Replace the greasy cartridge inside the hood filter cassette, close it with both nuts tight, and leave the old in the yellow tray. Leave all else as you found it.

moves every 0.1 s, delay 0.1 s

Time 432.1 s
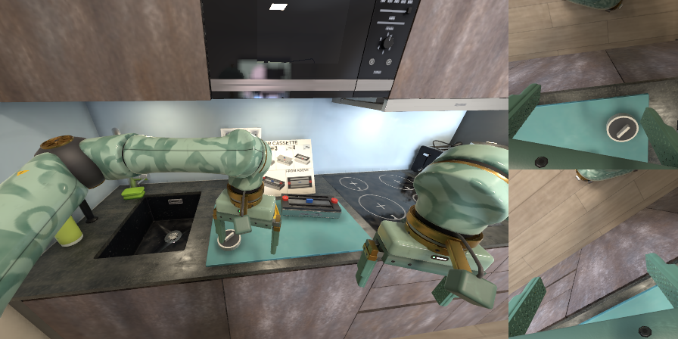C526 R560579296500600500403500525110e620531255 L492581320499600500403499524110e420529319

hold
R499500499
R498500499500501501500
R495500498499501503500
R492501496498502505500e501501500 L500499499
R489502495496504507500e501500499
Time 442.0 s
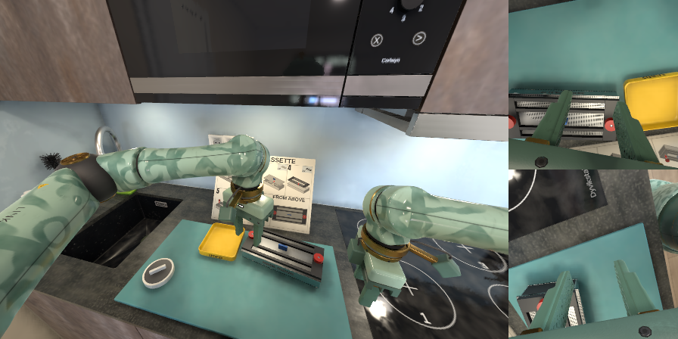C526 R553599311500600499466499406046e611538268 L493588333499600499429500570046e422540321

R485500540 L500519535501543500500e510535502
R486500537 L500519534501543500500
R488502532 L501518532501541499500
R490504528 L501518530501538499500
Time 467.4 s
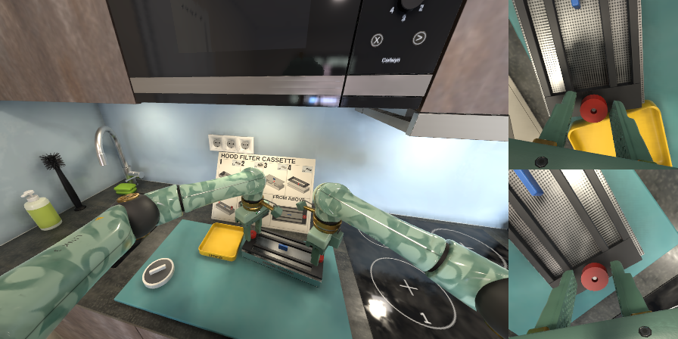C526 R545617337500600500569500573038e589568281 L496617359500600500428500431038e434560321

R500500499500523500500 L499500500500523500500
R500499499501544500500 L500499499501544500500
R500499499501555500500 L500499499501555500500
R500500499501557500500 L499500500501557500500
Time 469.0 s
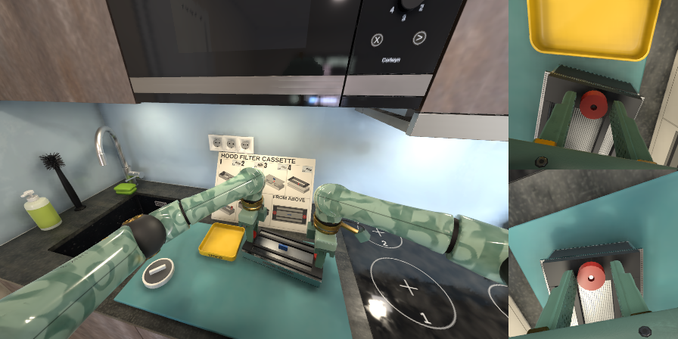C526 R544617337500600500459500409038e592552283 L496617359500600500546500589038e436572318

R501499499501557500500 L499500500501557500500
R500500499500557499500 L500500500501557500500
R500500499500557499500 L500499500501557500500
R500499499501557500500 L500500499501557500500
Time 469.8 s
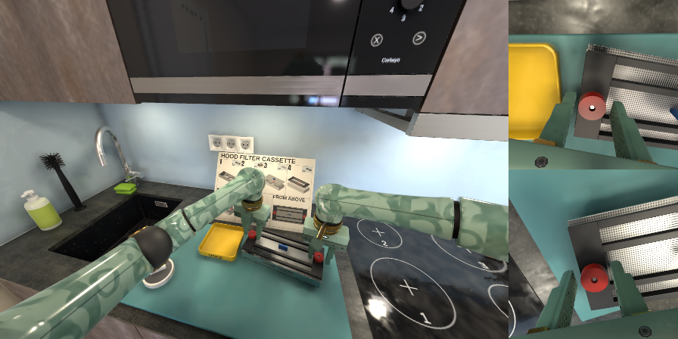C526 R545617337500600500412500548038e590541284 L496617359500600500584500445038e440578316

R500499500500534500500 L499500499501534500500
R500499500500513500500
L500499500500502500500
R500500499500499500476 L500499500500500500476
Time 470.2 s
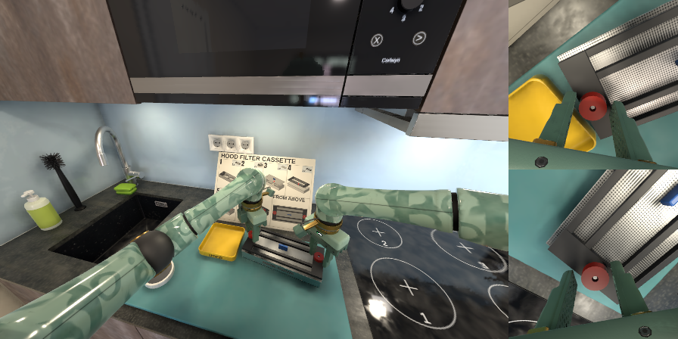C526 R544617338500600500448500585038e588537284 L495617359500600500546501411038e441580315

R500500499500499500500
hold
hold
R501499499500496500500 L500500500500496500500
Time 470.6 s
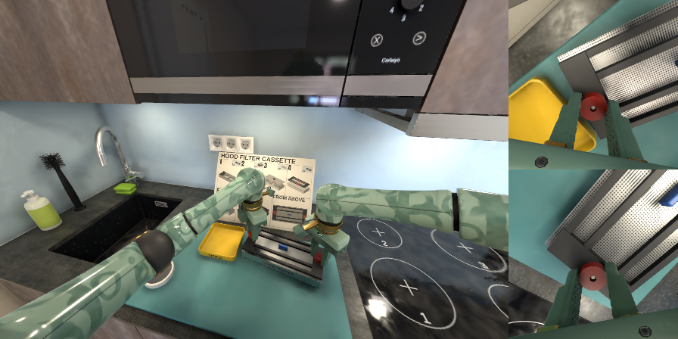C526 R544617337500600500447500585027e589537284 L496617359500600500546500411026e441580315

R500499499500477500500 L500499500500476500500
R500499500499456500500 L500499499500456500500
R500499500499445501500 L499499499499445500500
R500499499499443501500 L500499499499443500500
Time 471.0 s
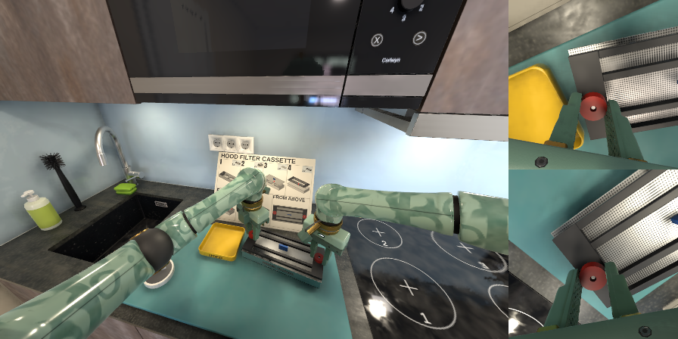C526 R545617338500600500417500555027e590541284 L496617359500600501579500438026e439578316

R499499499499443500500 L500499499499443500500e497495502
R499499499499443500500 L500499499499443500500
R499499500499443501500 L500499499499443500500
R499499500499443501500e501510499 L500499499499443499500
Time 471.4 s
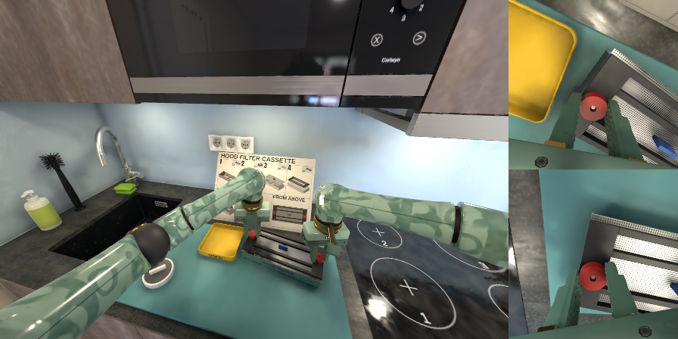C526 R545617337500600500403500476027e592547283 L495617359499600500599501517026e438575317

R499499500499443500500 L500499499499443499500
R499499499499443500500 L500499499499443500500
R499499499499443501500 L500499499499443500500
R499499499498443501500 L501499499499443500500e498495502
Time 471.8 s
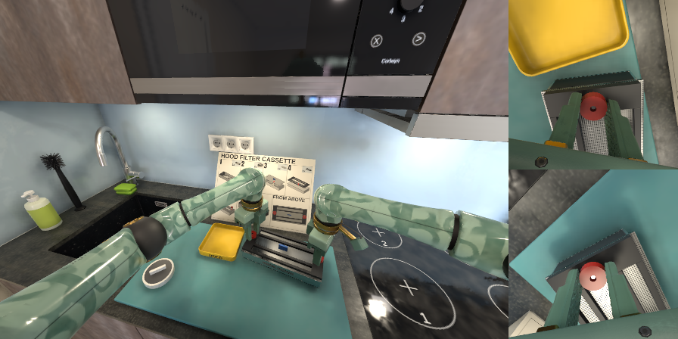C526 R545617337501600501443501418027e592551283 L495617359500600500562500578026e437572318

R498499499498443500500 L501499499499443500500
R498499500499443500500 L501499499500443499500
R498499500499443501500 L501499499500443499500
R498499499498443501500 L501499499499443499500
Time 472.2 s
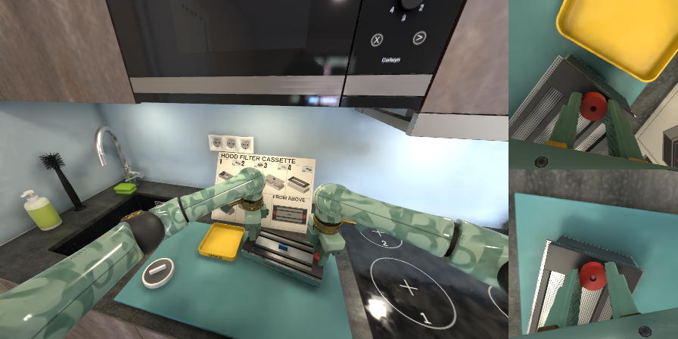C526 R545617338501600501532501405027e592557282 L495617359499600501474499596026e435568319

R498498499498443500500 L501499499499443499500
R498499499498443500500 L501499498499443499500
R498499500498443500500 L501499498499443499500
R498499500499443500500 L502499498499443499500
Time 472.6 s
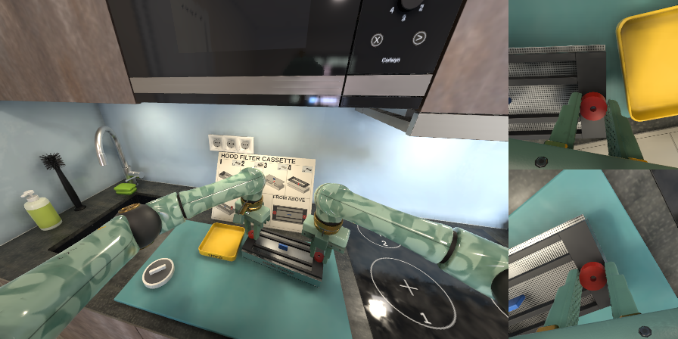C526 R545617337500600501587500450027e592561281 L495617359499600501416499555026e434565320

R498499500499443500500 L502499498499443499500e500495501
R497499499499442500500 L502499498499443499500
R497499499499443500500 L502499498499443499500
R497498500499447500500 L502499498499447499500
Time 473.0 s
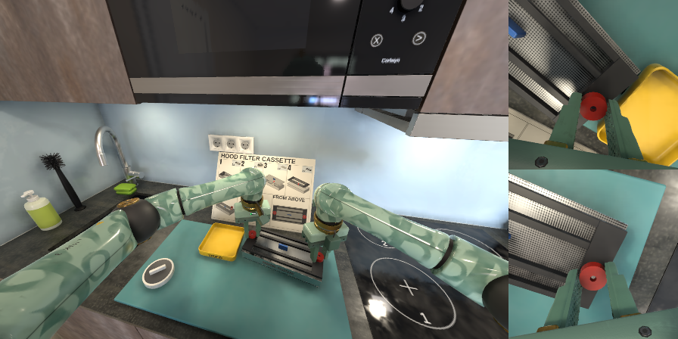C526 R545617337500600500595500531027e590565281 L495617359499600501403499475026e434562321

R497498500500466500500 L502499498499466499500
R497498500500487500500
L502499498500498499500
hold
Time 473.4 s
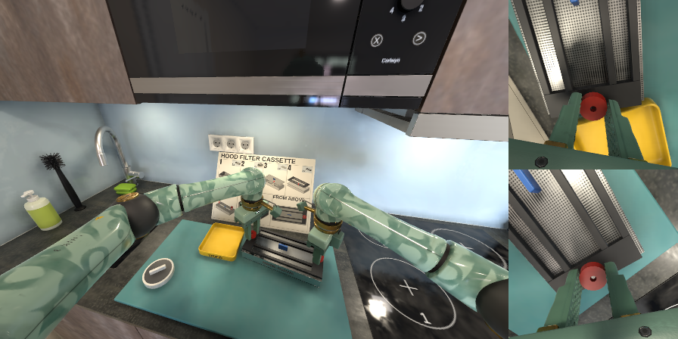C526 R545617337500600500568500573027e589568280 L495617359499600500428499431026e434560321

hold
R497499499500500500511 L502499498500501499511
hold
hold
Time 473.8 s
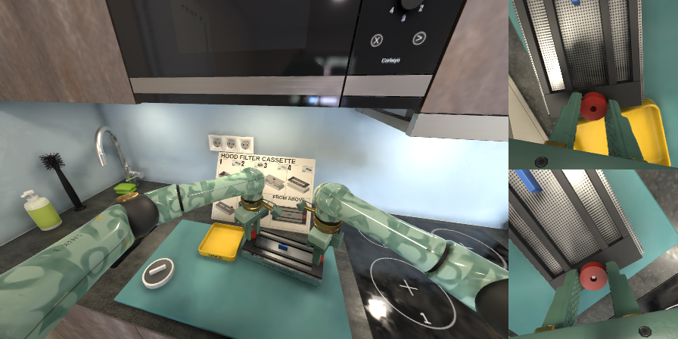C526 R545617337500600500568500573038e589568280 L495617359499600500428499430028e434560321

hold
R501499500501504500500 L500500500500504499500
R500499500501523500500 L500499500500523499500
R500500499501544500500 L500499500500544500500
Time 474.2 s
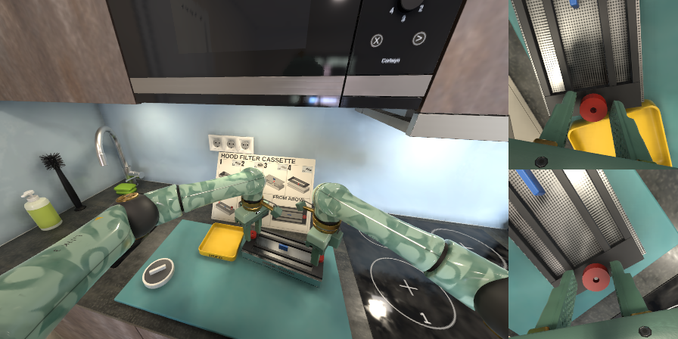C526 R545617337500600500572500570038e589567281 L496617359500600500424500435037e433561321

R500500499501555500500 L500499500501555500500
R500500499501557500500 L499500499501557500500
R500499499501557500500 L499500499501557500500
R500499499501557500500 L500500500501557500500
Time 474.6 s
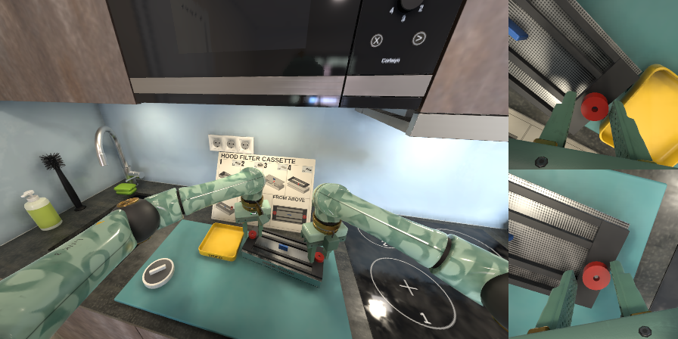C526 R544617337500600500600500509038e590564281 L495617359500600500400500497037e434563321

R501499499501557500500 L500500500501557500500
R501500499501556500500 L500499500501557500500
R500500499501556500500 L500499499501557500500
R500499499501557500500 L500499499501557500500e504511497
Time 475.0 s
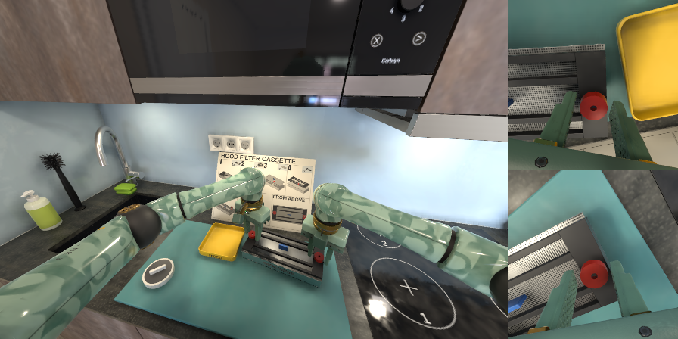C526 R545617337500600500574500433038e592559282 L495617359500600500431500572037e434566320

R500499499501557500500 L499500499500557500500
R500499500500557500500 L499500500501557500500
R500500499500557500500 L500500500501557500500
R500499499501557500500 L500500500501557500500
